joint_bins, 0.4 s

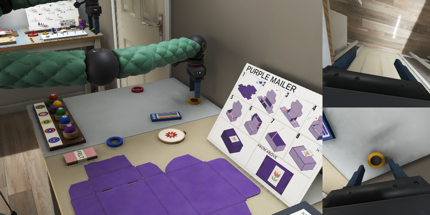R joints 89 21 -94 48 -88 85 -139, 1062 -209 51, 0 0 -100, 25 97 0, 70. L joints 100 58 -89 95 96 -99 37, 810 416 232, 0 0 -100, 0 100 0, 110. Torso joints 543. Base. Camera 321 -1417 647, 39 81 -43, 90 -44 -1

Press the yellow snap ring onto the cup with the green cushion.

122 127 127 126 126 122 127 161 128 128 128 128 128 128 128 255 128 128 128 128
